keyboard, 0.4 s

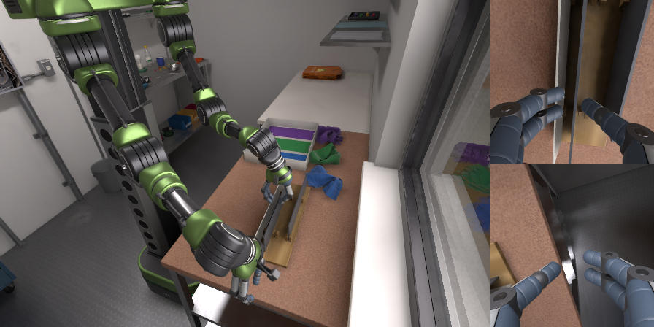R -25 617 352, 3 100 -3, -55 -1 -83, 26, tips 0 -22 146, 12 21 146, -12 21 146. L 70 641 692, -8 100 4, 92 9 -38, 20, tips 0 19 145, 12 -18 147, -12 -18 147. Base. Camera 768, -4 57 82, 100 6 0

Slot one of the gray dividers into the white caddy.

R> f3 L> f4
